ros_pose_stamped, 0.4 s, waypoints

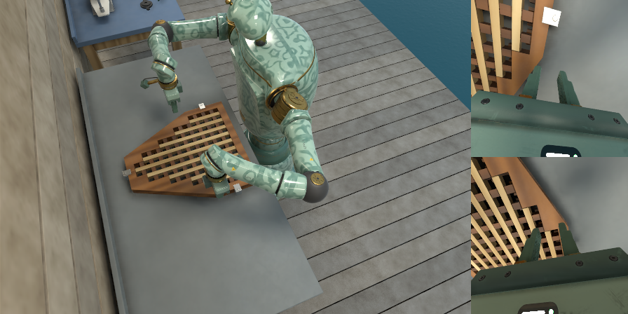R 449 -24 133, 1 1 -100, 0 -100 -1, 32. L 406 375 104, 0 0 -100, 0 100 0, 30. Base. Camera 526 813 1080, -20 -48 -86, -93 37 1
right_pose: {position: {x: 0.4492, y: -0.0245, z: 0.1325}, orientation: {x: -1.000, y: -0.001, z: -0.005, w: 0.006}}
right_gripper: {position: 0.0323}
left_pose: {position: {x: 0.4057, y: 0.3747, z: 0.1038}, orientation: {x: 0.001, y: 1.000, z: 0.000, w: 0.000}}
left_gripper: {position: 0.0299}
base: {forward: 0.0000, left: 0.0000, turn_left: 0.000}

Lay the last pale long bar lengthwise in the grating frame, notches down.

right_pose: {position: {x: 0.4351, y: -0.1327, z: 0.1317}, orientation: {x: -1.000, y: -0.001, z: -0.001, w: 0.003}}
left_pose: {position: {x: 0.4057, y: 0.3745, z: 0.1039}, orientation: {x: 0.001, y: 1.000, z: 0.001, w: 0.001}}
base: {forward: 0.0001, left: 0.0001, turn_left: 0.000}
